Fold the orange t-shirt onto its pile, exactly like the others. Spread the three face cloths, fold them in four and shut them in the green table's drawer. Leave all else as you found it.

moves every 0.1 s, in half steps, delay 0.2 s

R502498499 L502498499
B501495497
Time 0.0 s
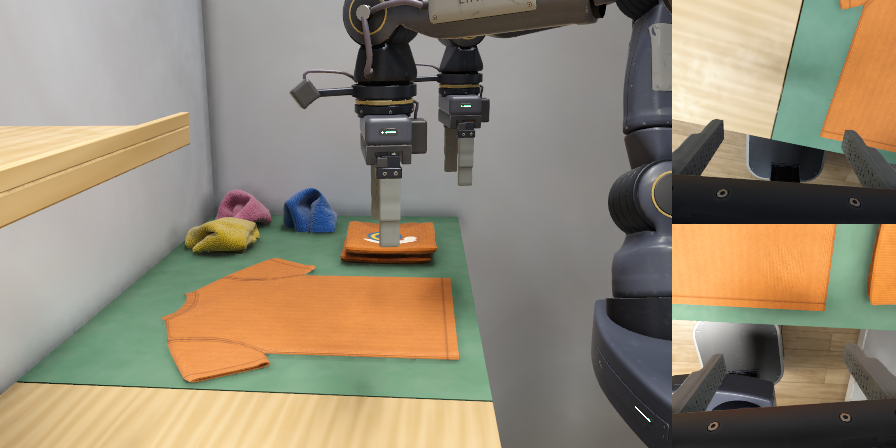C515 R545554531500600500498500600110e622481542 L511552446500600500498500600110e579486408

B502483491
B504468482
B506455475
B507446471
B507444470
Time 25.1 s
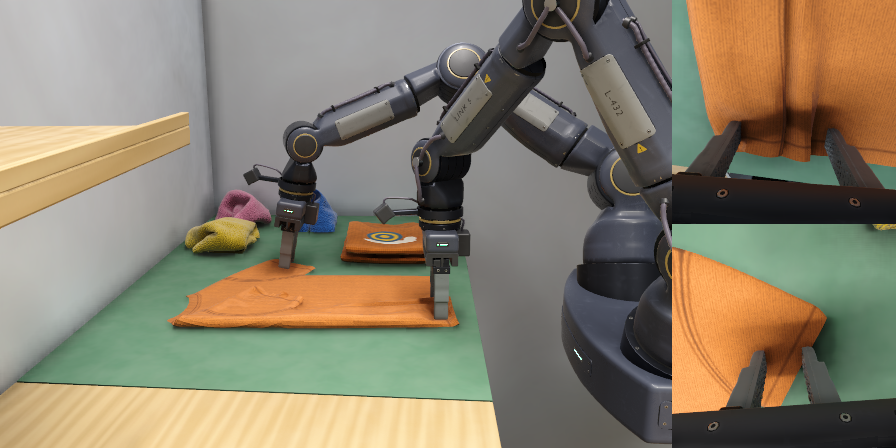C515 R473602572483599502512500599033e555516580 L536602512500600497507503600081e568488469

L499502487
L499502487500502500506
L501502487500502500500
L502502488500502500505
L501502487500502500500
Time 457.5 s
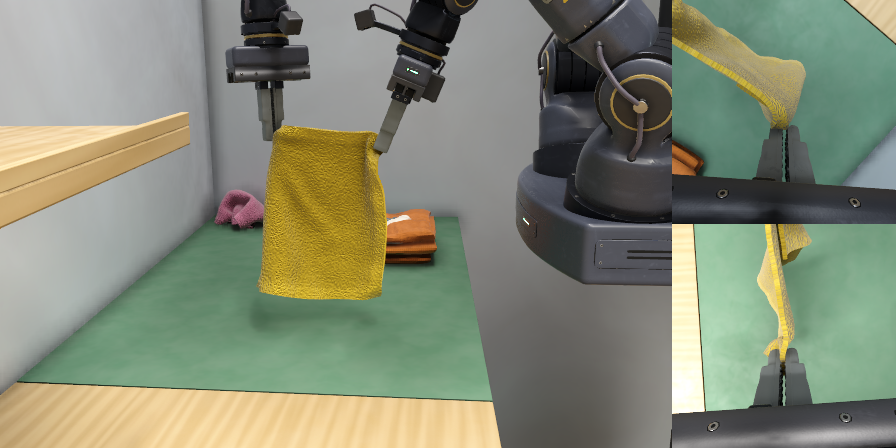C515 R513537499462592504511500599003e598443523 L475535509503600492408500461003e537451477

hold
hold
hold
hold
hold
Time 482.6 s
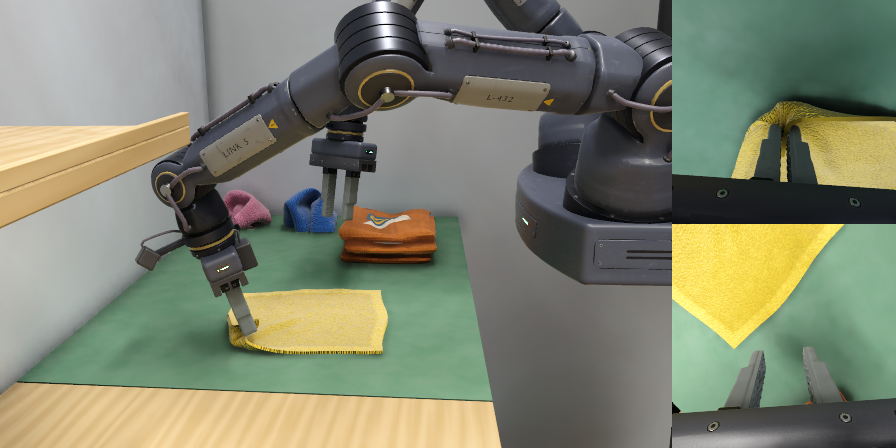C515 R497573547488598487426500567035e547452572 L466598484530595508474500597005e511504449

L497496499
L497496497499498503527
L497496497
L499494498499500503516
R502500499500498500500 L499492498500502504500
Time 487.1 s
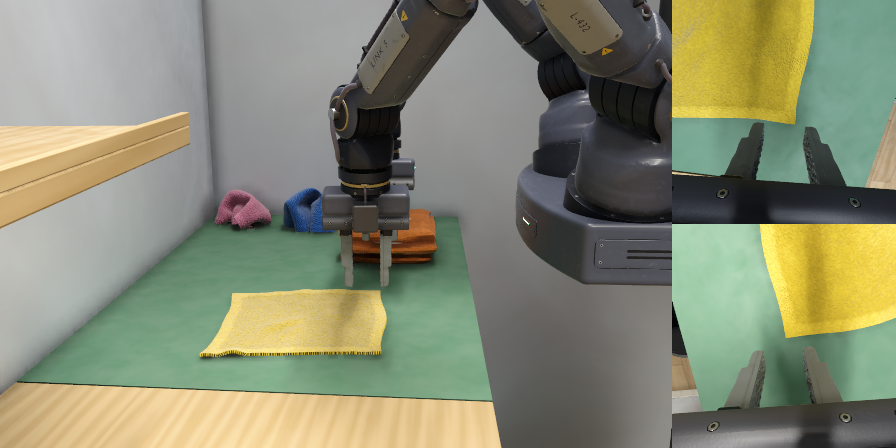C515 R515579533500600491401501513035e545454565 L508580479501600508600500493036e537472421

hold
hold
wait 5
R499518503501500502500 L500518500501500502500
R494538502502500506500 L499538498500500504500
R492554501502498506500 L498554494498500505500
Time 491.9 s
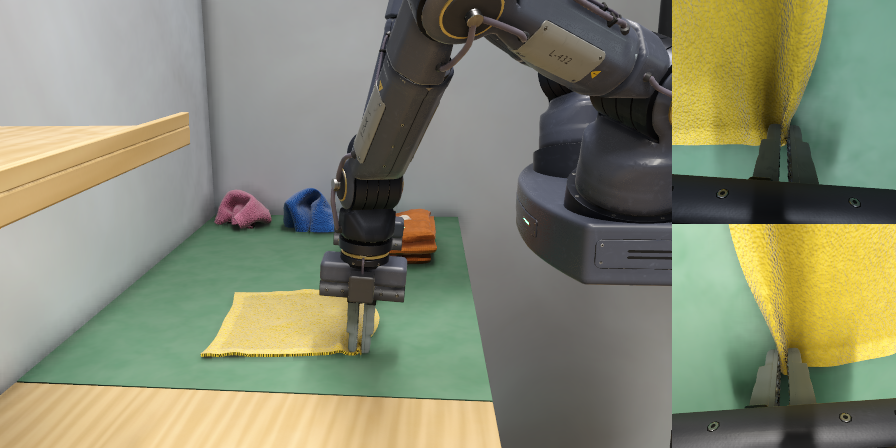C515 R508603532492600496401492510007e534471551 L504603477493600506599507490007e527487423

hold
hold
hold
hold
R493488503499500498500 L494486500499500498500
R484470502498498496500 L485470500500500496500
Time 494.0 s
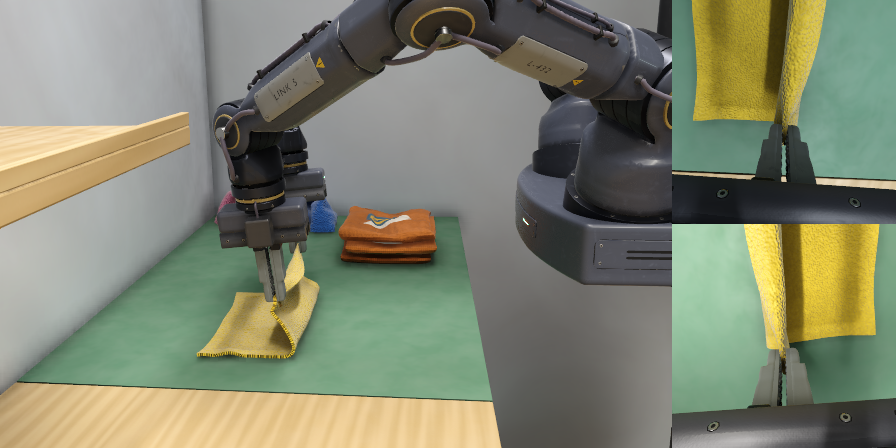C515 R480584532510599494401511507004e529476566 L475584476511599505599489493004e523488428

R461526501500500494500 L461526499498498494500
R461530499500498494500 L461528501500498494500
R463532500500498494500 L461530501500498494500
R464530502500498494500 L461530501498498494500
R468526502500500494500 L466526501498500494500
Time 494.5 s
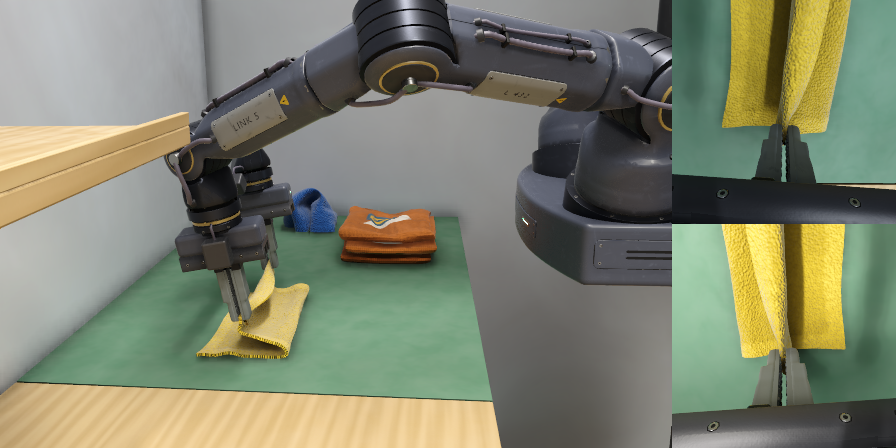C515 R468591532517598494402517505004e523493563 L464591476518598505598482495004e516500436

R483516500500500496500 L481516501498500496500
R496504502
R503498501
hold
hold
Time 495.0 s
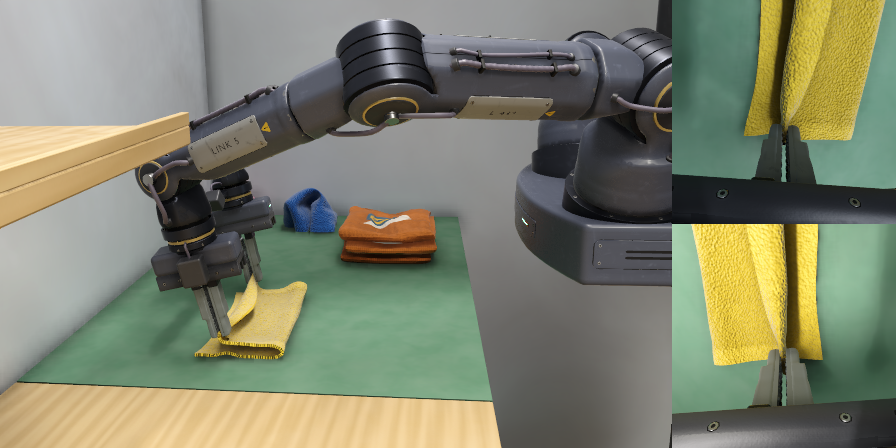C515 R463596532521598494402521505004e521510558 L458596476521598504598479495004e512509444

R498512501 L497512499
R491522499501500502530 L493522499502500499530
R489516500500500504500 L489516500502500504500
R488500503500500506500 L488500503500500506500
R495494504500500506500
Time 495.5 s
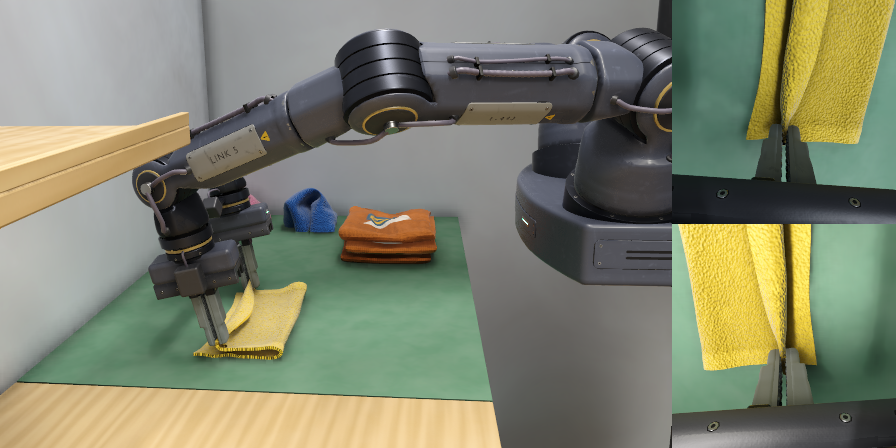C515 R461599531520598494402520505006e521515556 L456599476521598505598479495004e511511445

L501498502499500503500
R503498501 L503498501
hold
hold
hold
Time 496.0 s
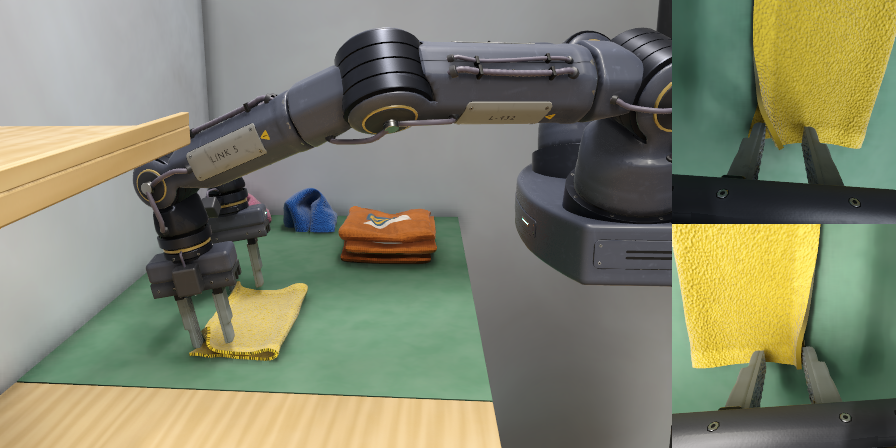C515 R459599532517598494402517505034e521515556 L455599476518598504598482495034e511511445

hold
hold
R505496502
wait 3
R503472503500500506505 L501472502501500508505e506482483
R503448503500500515506 L501450502502500514506e513458469
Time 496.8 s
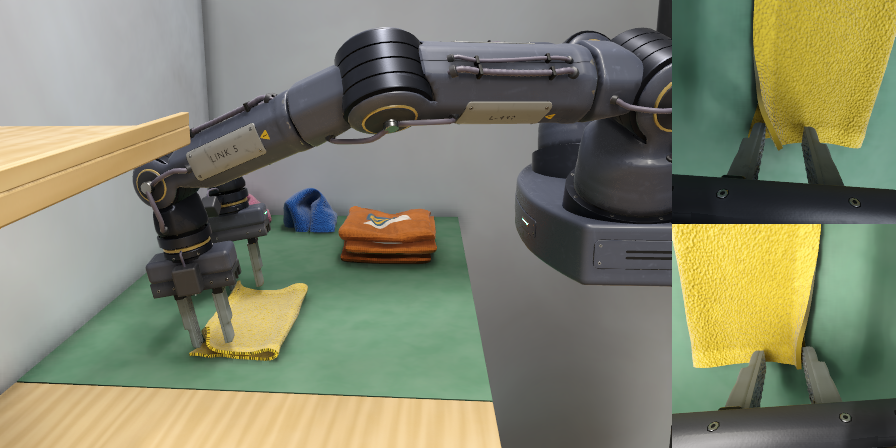C515 R459599532517598494402517505034e521514556 L455599476518598504598482495034e511511445

R505446502500500515500 L502444499500500515500e513454473
R508470503 L503462501499500509500
R502484506501504502500 L501474502500498506500
R502490504500508500500 L504478500
R505494502500510500500 L507480497
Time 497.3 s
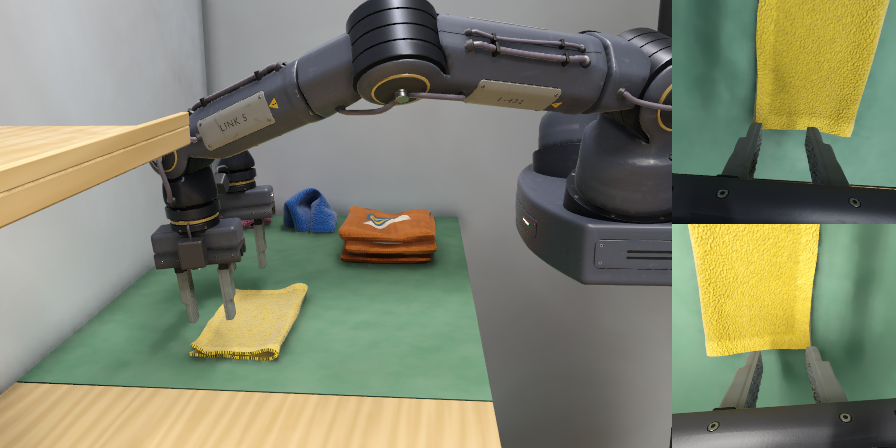C515 R460590532509599494401509505040e522499560 L455589476509599505599491495040e514502439

R505494502500512500500 L509482496499500503500
R507494501497516499500 L509484496
R508494503499518498500 L511484495499498503500
R508496503499522498500 L514484497499498503500
R508496503499524498500 L515484494499498503500
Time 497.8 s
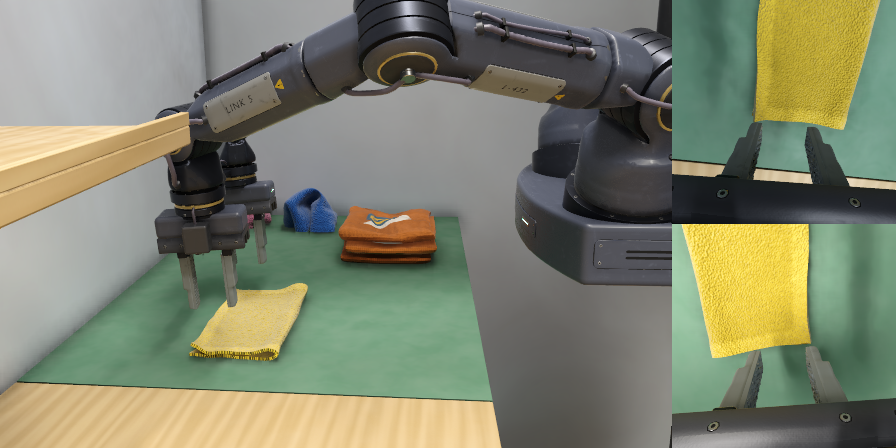C515 R460588532509599493402510515040e522496561 L456585475506600504600494496040e516497437

R510496503499526498500 L515486494
R508494503500528500500 L515486494501498502500
R509494501500530500500 L517486493499498503500
R509496501499530498500 L517486493
R510496503501530497500 L517488493498498501500
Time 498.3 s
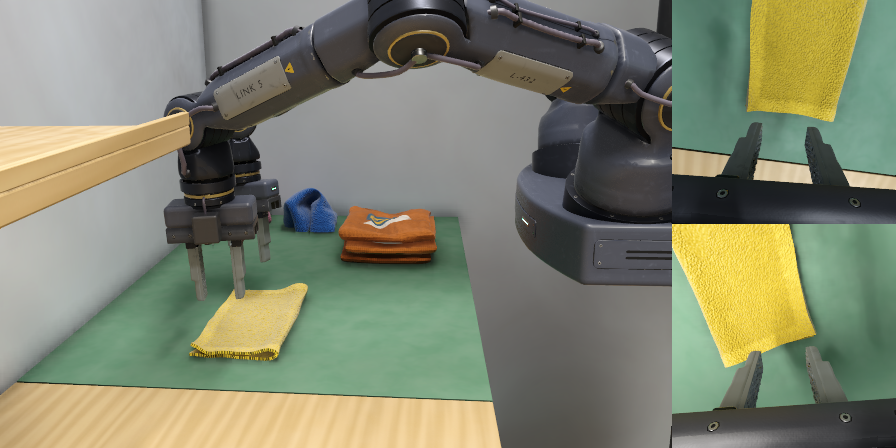C515 R462588533508599491408511537040e523493562 L459581474504600504600496498040e519492433

R510496503501532497500 L518490491
R511496500499534498500 L520490490499498503500
R512496502499534498500 L520490490
R512496502499534498500 L519488492498498501500
R512498502499536498500 L519490492498496501500
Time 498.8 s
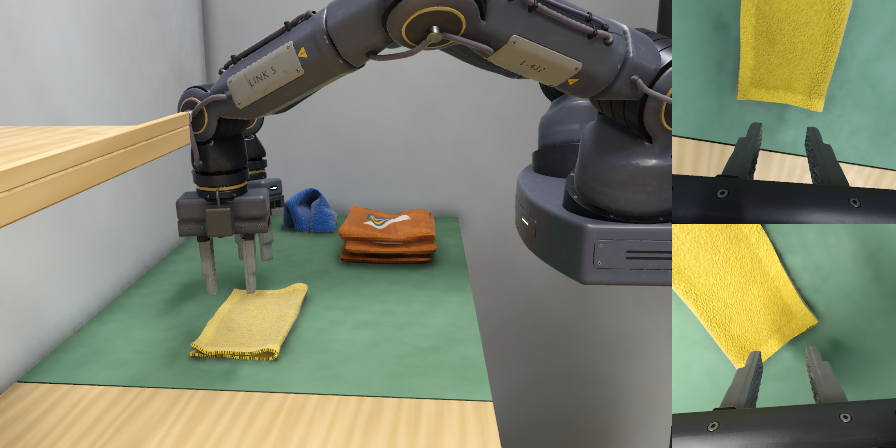C515 R464587533507599489423513562040e524489563 L463579471502600503600498499040e522488430

R510498503499536498500 L519490492
R510496503499536498500 L520492490e511496485
R509496501501534497500 L519492492500498500500
R511498500501532497500 L519492492
R512498502500532500500 L519492492498498501500
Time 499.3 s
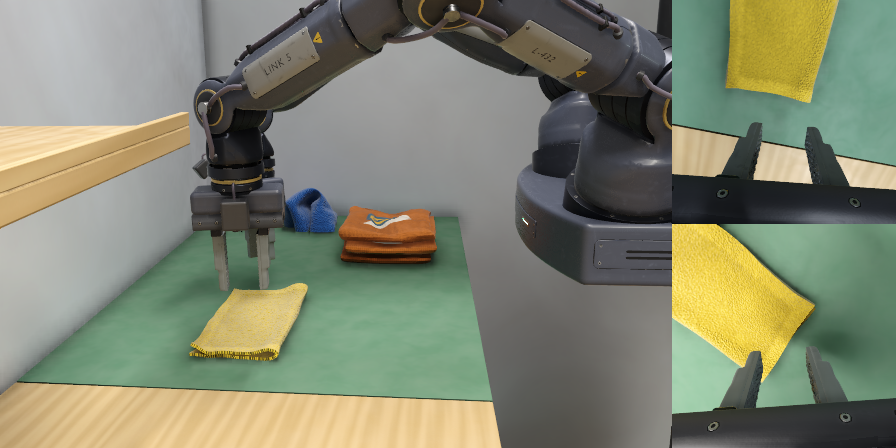C515 R466587533505599486447514584040e525485563 L468577469501600502600498501040e525484427

R510496503500532500500 L519494492498498501500
R509496501499530498500 L516494491
R509498501499528498500 L516494491498498501500
R507498501499526498500 L515494494
R508498503502526499500 L515494494500498500500
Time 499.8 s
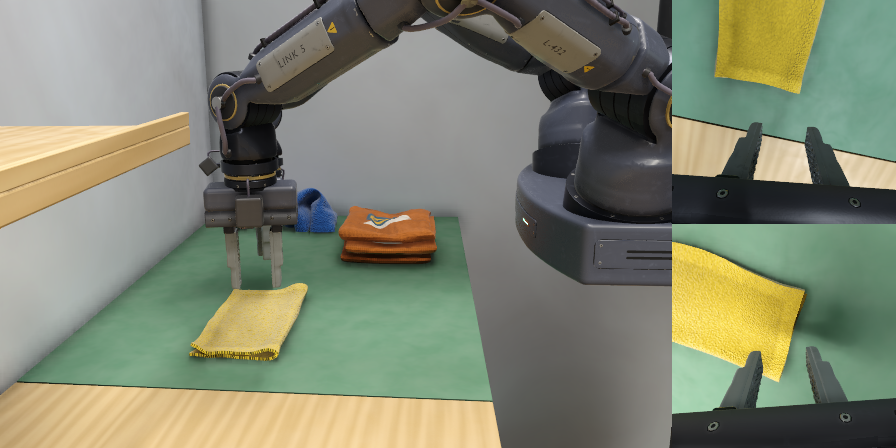C515 R468586533502599486475514596040e527481561 L472575466501600501600499503040e529481424

R507498501500524500500 L513494495500498500500
R508498499500522500500 L514494497
R507498501499518498500 L512496497
R505498502499516498500 L509496496498498501500
R505498502500512500500 L507496497
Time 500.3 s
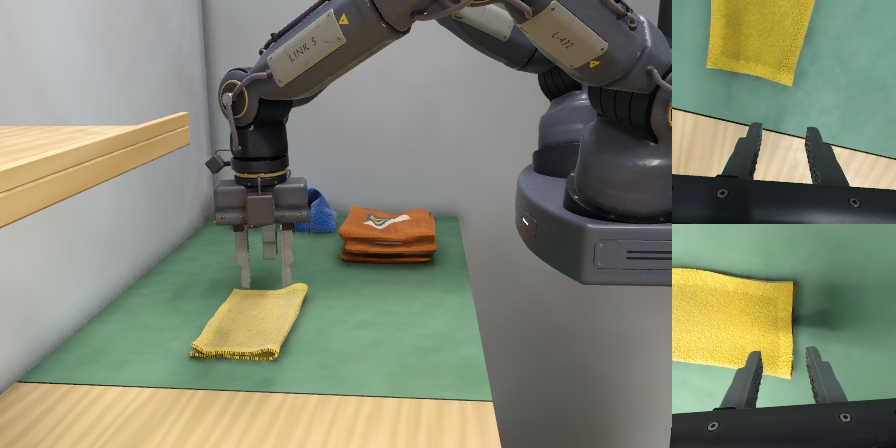C515 R469586533500599486498514599040e528479559 L475574464501600501600499505040e531478423

R505498502500510500500 L506496500
L504496500
hold
L503498501
R503498501
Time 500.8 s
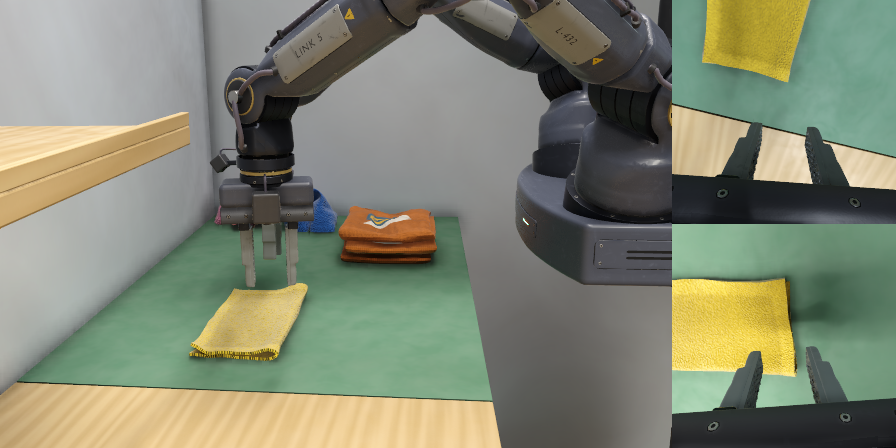C515 R470586533499599486508514599040e529478559 L477574463500600500600500506040e532477423

R502502499
R498518496
R496536495
R493552494500498500500
R492556490501498502500
R494552491
